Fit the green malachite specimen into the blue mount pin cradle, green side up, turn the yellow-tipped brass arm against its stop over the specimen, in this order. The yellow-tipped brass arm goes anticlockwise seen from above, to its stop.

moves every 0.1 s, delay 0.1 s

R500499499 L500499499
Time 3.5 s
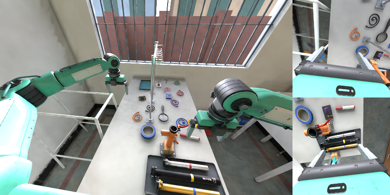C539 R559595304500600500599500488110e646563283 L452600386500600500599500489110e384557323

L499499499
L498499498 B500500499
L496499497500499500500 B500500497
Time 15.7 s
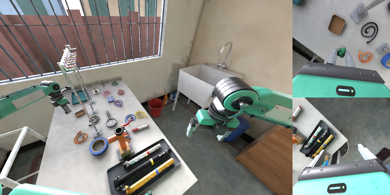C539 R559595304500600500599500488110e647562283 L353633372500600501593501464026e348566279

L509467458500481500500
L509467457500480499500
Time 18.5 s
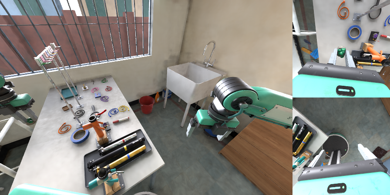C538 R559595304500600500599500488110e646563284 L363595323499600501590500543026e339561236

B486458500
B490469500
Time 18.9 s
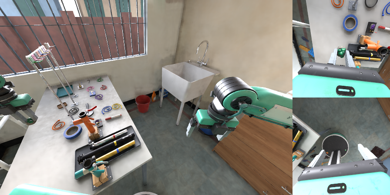C538 R559595305500600500599500488110e645563284 L362594324499600501590500543026e338561236

B504493500
B511486500
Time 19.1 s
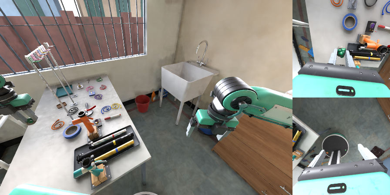C538 R559594305500600500599500488110e647563284 L363595324500600501590500543026e340561236

B518476500
B523466500
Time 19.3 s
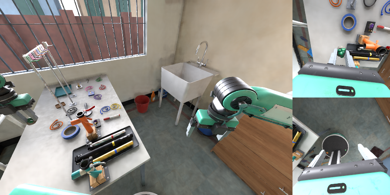C538 R560594305501600500599499488110e649563283 L364596324500600501590499543026e342561236

B528459500
B533453500
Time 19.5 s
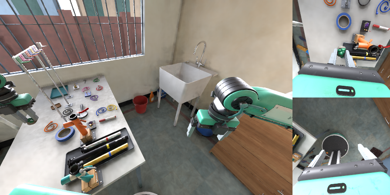C539 R560595305500600500599500488110e647563283 L364595324500600501590500543026e340561236

B536449500
B538446500
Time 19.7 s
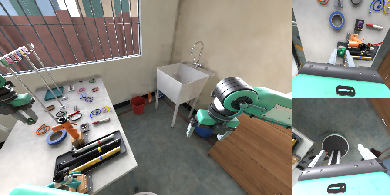C539 R560595305500600500599500488110e647563283 L363595324500600501590500543026e340561236

B539445499
B538446499
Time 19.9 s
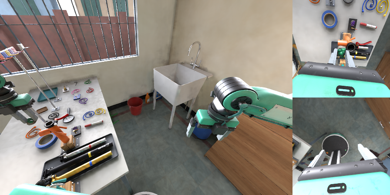C539 R560595304500600500599500488110e647563283 L363595323500600501590500543026e340561235

B536449500
B533453500
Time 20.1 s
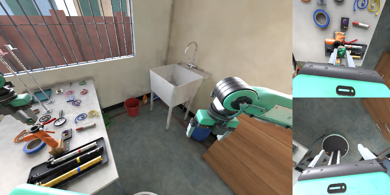C539 R559595304500600500599500488110e646563283 L363595323499600501590500543026e339561235

B529458500
B524466500
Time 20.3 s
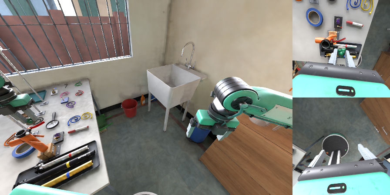C539 R559595304500600500599500488110e646562283 L363595323499600501590500543026e339561234

B518474500
B511484499
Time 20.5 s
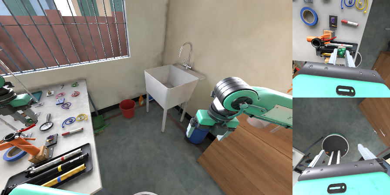C539 R559595304500600500599500488110e645562282 L363594323499600501590500543026e339561234

B505493500
B506498500
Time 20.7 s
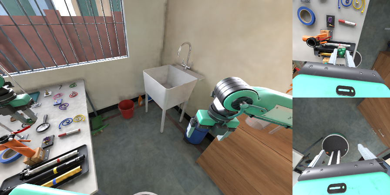C539 R559595304500600500599500488110e645562282 L363594323499600501590500543026e339561234

B514498500
B525497500
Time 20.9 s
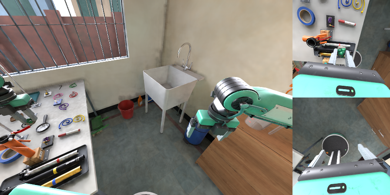C538 R560594305501600501599500488110e647563285 L363595324500600501590499543026e341561237

L504500504499500500500 B534495500
B543493500
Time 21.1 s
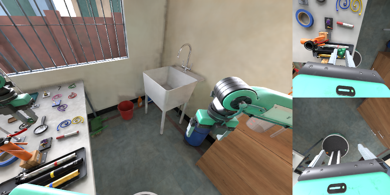C538 R559595305500600500599500488110e647563284 L363595324500600501590500543026e340561236

B550492500
B556492500
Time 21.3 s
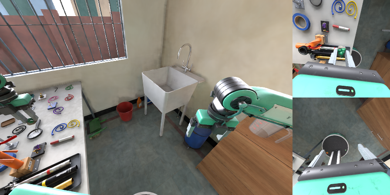C538 R559595305500600500599500488110e647563283 L363595324500600501590500543026e340561236

B560492500
B562491501
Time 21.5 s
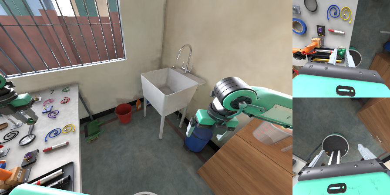C539 R559595305500600500599500488110e647563283 L363595324500600501590500543026e340561236

B562490500
B560491500
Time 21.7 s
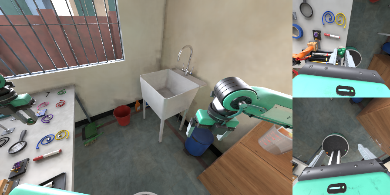C539 R559595304500600500599500488110e647563283 L363595323500600500590500543026e340561235

B557492500
B552492500
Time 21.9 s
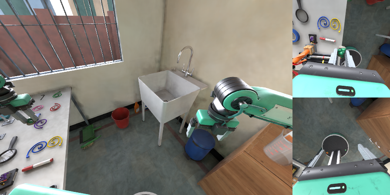C539 R559595304500600500599500488110e646562283 L363595323500600500590500544026e339561235

B544493500
B536494500
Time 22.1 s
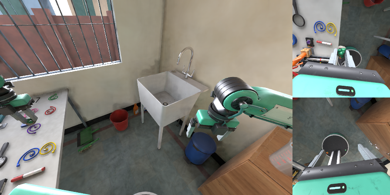C539 R559595304500600500599500488110e646562282 L363595323500600500590500543026e340561234

B527496500
B517498500
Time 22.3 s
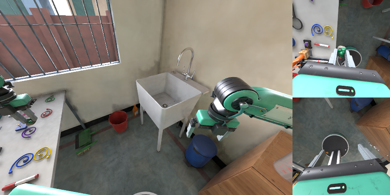C539 R559595304500600500599500488110e646562282 L363595323500600500590500544026e340561234

L500498498 B507500500
B507504500
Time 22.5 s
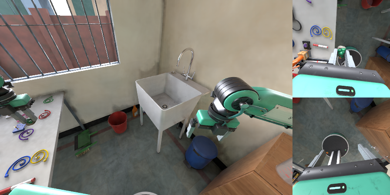C539 R559595304500600500599500488110e646562282 L363595323500600500590500543026e340561234

B516512500
B527520500
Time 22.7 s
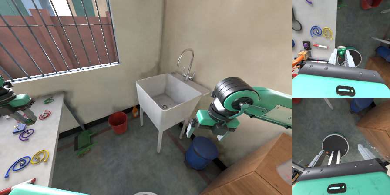C538 R559594305500600501599500488110e646563285 L363594324500600501590500544026e339561237

B537526500
B545531500
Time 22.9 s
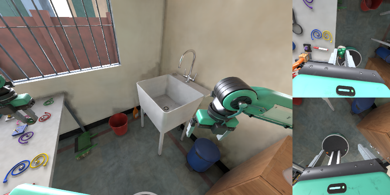C538 R559595305500600500599500488110e646563284 L363595324500600501590500543026e339561237

B549535501
B550537501
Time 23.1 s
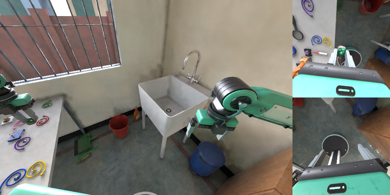C539 R559595305500600500599500488110e646563283 L363595324500600500590500543026e340561235

B549536500
B547533500
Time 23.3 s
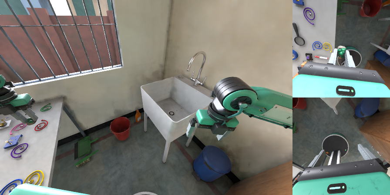C539 R559595304500600500599500488110e647563283 L363595323500600500590500544026e340561235

B541529500
B533523500
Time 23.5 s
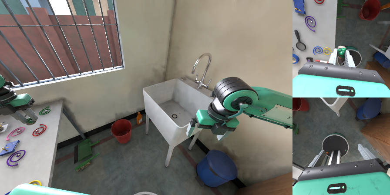C539 R560595304500600500599500488110e647562282 L363595323500600500590500543026e340561234

B522516500
B511508500
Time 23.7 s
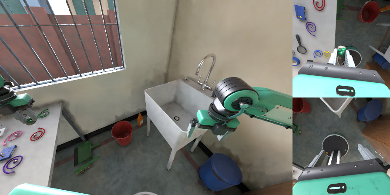C539 R560595303500600500599500488110e648562281 L363595322500600500590500543026e341561233

hold
hold
